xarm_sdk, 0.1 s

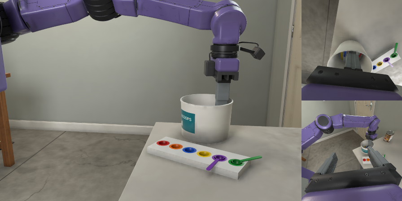R 376 -14 343, 40 84 -38, 91 -42 2, 94. L 667 196 76, -1 -1 -100, 5 -100 0, 0. Camera 543 -497 262, -8 97 -24, 100 8 -1
right.set_servo_cartesian([376.2, -13.6, 342.9, 176.9, -67.8, 68.0])
right.set_gripper_position(850)
left.set_servo_cartesian([667.2, 196.4, 76.1, 179.7, 0.7, 3.1])
left.set_gripper_position(0)

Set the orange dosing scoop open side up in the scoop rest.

right.set_servo_cartesian([376.2, -13.7, 343.0, 176.8, -67.8, 68.1])
left.set_servo_cartesian([667.3, 196.3, 41.0, 179.7, 0.6, 2.7])
left.set_gripper_position(28)
